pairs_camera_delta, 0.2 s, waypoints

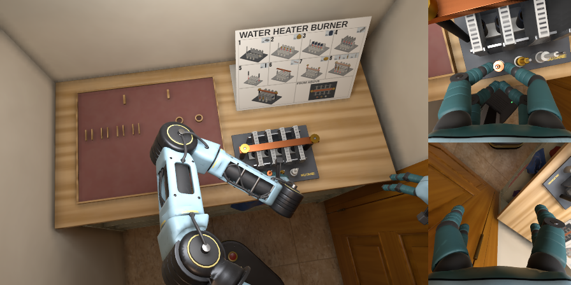R 515 147 830, 0 30 95, -74 -64 20, 112, tips 19 -66 131, 19 66 131, -19 66 131, -19 -66 131. L 175 119 1008, -1 -10 99, 100 7 1, 13, tips 19 13 130, 19 -16 131, -19 -6 130, -19 6 130. Base. Camera 1077, 0 -30 -95

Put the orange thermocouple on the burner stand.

R: position x=+0 y=+0 z=+0 | L: position x=+0 y=+2 z=+4 rotation rx=+0.3 ry=-0.2 rz=+0.1 grip=-13 thumb thumb_x=+0 thumb_y=-7 thumb_z=-2 index index_x=+0 index_y=+12 index_z=-5 middle middle_x=+0 middle_y=+10 middle_z=-5 ring ring_x=+0 ring_y=-10 ring_z=-5 | base forward=+0 left=+0 turn_left=+0.0
